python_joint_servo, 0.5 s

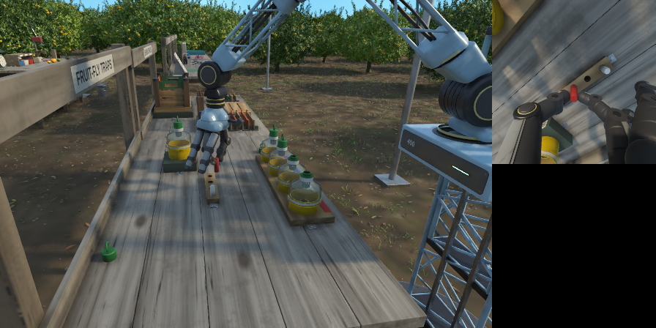R joints 7 45 -15 92 15 45 -82, 755 -224 120, 1 0 -100, 61 79 0, 11, tips 0 -19 176, 30 112 167, 0 16 178, -30 107 171. Torso joints 544. Base. Camera 758 779 518, -10 -92 -39, -100 10 1
arm.servo_j([0.128, 0.777, -0.265, 1.609, 0.263, 0.785, -1.422])
arm.gripper.move(0.011)
arm.move_thumb(0.000, -0.019, 0.176)
arm.move_index(0.030, 0.112, 0.167)
arm.move_middle(0.000, 0.016, 0.178)
arm.move_ring(-0.030, 0.107, 0.171)
torso.move(0.544)
base.move(0.000, 0.000, 0.000)

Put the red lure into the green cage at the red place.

arm.servo_j([0.028, 0.536, -0.292, 1.908, 0.233, 0.733, -1.372])
arm.gripper.move(0.000)
arm.move_thumb(0.000, -0.014, 0.174)
arm.move_index(0.030, 0.098, 0.175)
arm.move_middle(0.000, 0.007, 0.175)
arm.move_ring(-0.030, 0.109, 0.170)
